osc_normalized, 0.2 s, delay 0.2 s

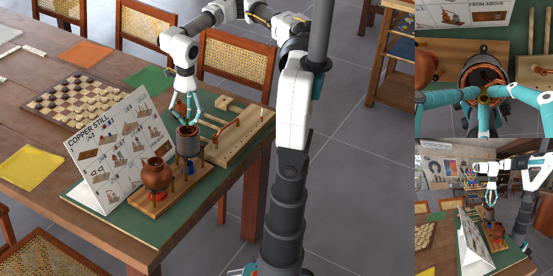R 395 -146 266, -1 -1 -100, -77 -64 2, 10, tips 0 -12 199, 10 6 199, -10 5 199. Base. Camera -121 1396 1496, 22 -75 -63, -96 -28 0

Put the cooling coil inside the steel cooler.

[0.000, 0.004, -0.026, 0.000, 0.000, 0.000, 1.00, 0.000, -0.011, 0.007, 0.000, 0.000, 0.000, 0.000, 0.000, 0.000, 0.000, 0.000, 0.000]
